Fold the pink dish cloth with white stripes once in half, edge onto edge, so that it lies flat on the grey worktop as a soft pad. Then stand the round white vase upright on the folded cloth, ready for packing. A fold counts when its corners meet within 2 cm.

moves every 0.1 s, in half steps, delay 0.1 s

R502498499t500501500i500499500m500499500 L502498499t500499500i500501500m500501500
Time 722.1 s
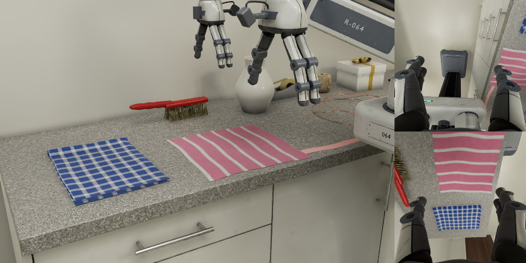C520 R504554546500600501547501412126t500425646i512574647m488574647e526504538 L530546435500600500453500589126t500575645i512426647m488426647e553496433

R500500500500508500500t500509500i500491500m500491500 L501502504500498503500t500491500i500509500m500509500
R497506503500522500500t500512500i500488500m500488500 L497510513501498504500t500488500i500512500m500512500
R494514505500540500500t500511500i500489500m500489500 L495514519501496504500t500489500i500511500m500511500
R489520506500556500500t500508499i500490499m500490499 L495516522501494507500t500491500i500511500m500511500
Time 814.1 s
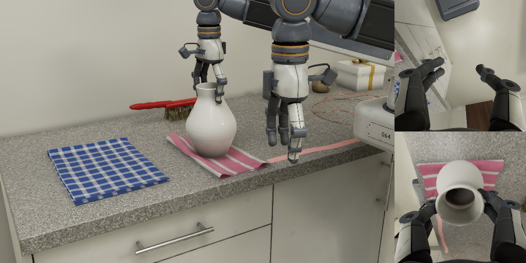C520 R503577537500600500451500587060t500460645i512537647m488537647e527522530 L533572433500600500513500401060t500539645i512462647m488462647e558518432

hold
hold
R506492501
hold
hold
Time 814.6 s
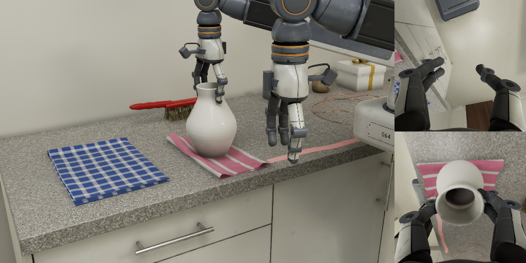C520 R503577537500600500451500587060t500460645i512537647m488537647e527522530 L533572433500600500513500401060t500539645i512462647m488462647e558518432

hold
R502496499
R504498499
R503492500
R502492499
hold
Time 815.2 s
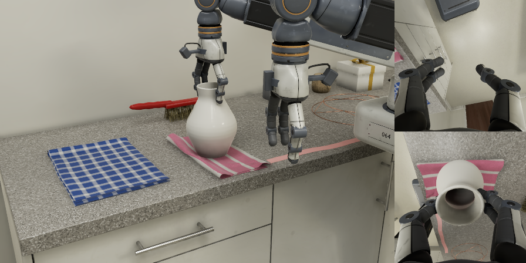C520 R503577537500600500451500587060t500460645i512537647m488537647e527522530 L533572433500600500513500401060t500539645i512462647m488462647e558518432

hold
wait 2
R504496499
R504498499
hold
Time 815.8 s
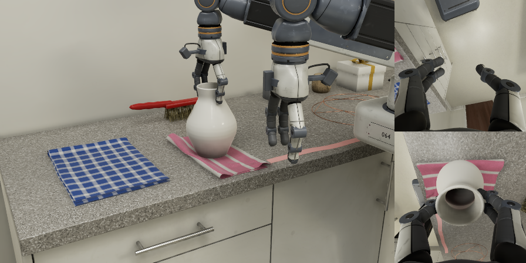C520 R504577537500600501451499587060t500460645i512537647m488537647e527523530 L533572433500600500513500401060t500539645i512462647m488462647e558518432

hold
R502492499
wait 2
R504494499
R504498499t500522496i500482497m500482497
Rt500510499i500492499m500492499
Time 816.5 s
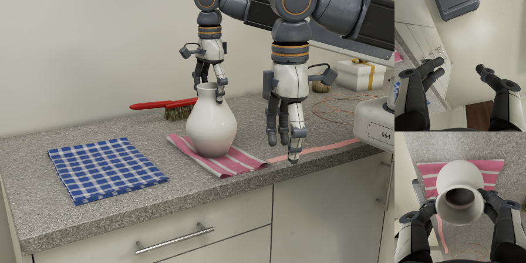C520 R504577537500600500451500587060t500460645i512537647m488537647e527522530 L533572433500600500513500401060t500539645i512462647m488462647e558518432

Rt500499500i500501500m500501500
Rt500498500i500502500m500502500
Rt500497500i500503500m500503500
Rt500497500i500503500m500503500
Rt500491500i500510500m500510500
Rt500492500i500510500m500510500
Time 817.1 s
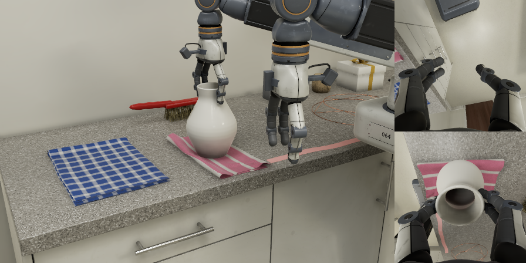C520 R504577537500600500451500587067t500456645i512540647m488540647e528523530 L533572433500600500513500401060t500539645i512462647m488462647e558518432

hold
Rt500498500
Ri500501500
R500488500t500492500i500508500m500509500
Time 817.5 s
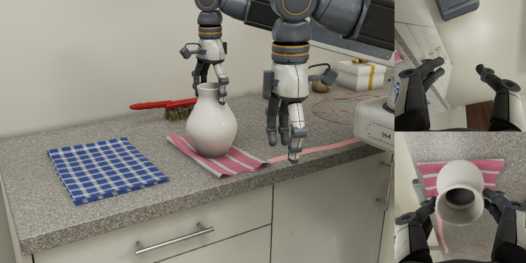C520 R504577537500600500451500587083t500449646i512549647m488549647e528523530 L533572433500600500513500401060t500539645i512462647m488462647e558518432

R500478500i500508500
R503460500
R504444499501500502500
R500438490
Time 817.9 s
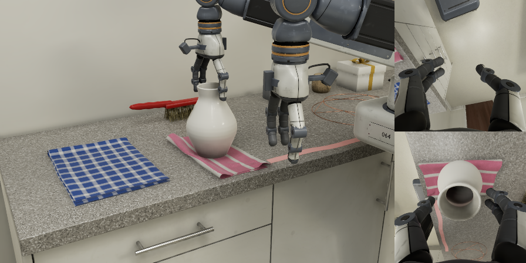C520 R504573537500600500451500587098t500442646i512557647m488557647e527519530 L533572433500600500513500401060t500539645i512462647m488462647e558518432

R495440475500500503500
R490452456
R487468436500500503500
R486478429
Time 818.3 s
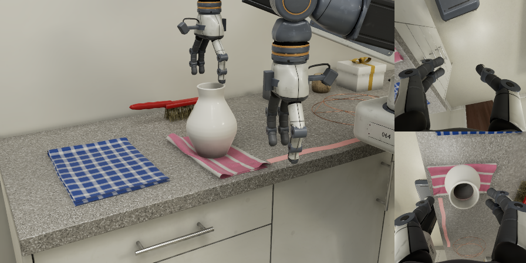C520 R502561532498600501451499587099t500441646i512557647m488558647e526509526 L533572433500600500513500401060t500539645i512462647m488462647e558518432

R487482433
R488484448498500501500
R493486462
R498490478
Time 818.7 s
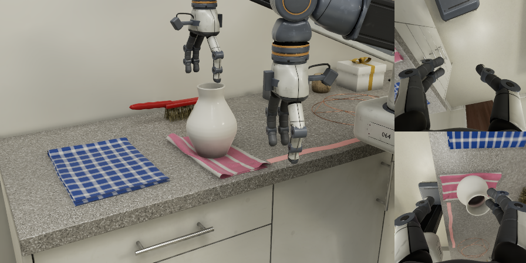C520 R499557518497600501451498587099t500441646i512557647m488558647e524506515 L533572433500600500513500401060t500539645i512462647m488462647e558518432

R500496490
R502498499
R503498500
hold
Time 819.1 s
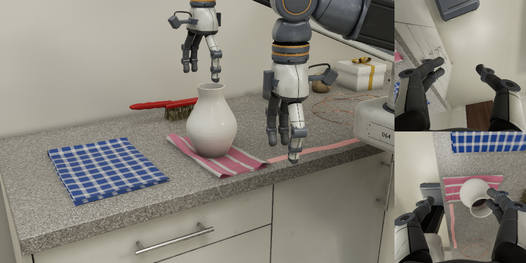C520 R498556515497600500451498587099t500441646i512557647m488558647e523505513 L533572433500600500513500401060t500539645i512462647m488462647e558518432

hold
hold
hold
hold
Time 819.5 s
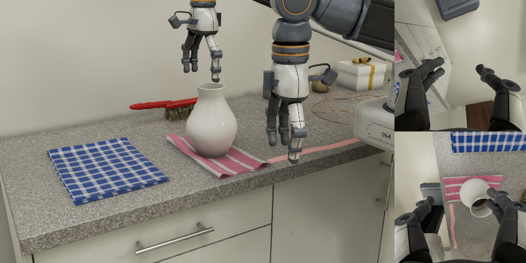C520 R498556515497600500451498587099t500441646i512557647m488558647e523505513 L533572433500600500513500401060t500539645i512462647m488462647e558518432

hold
hold
hold
hold
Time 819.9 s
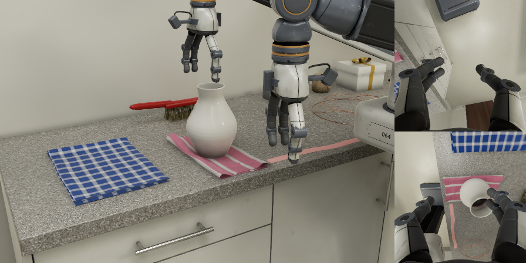C520 R498556515497600500451498587099t500441646i512557647m488558647e523505513 L533572433500600500513500401060t500539645i512462647m488462647e558518432

done
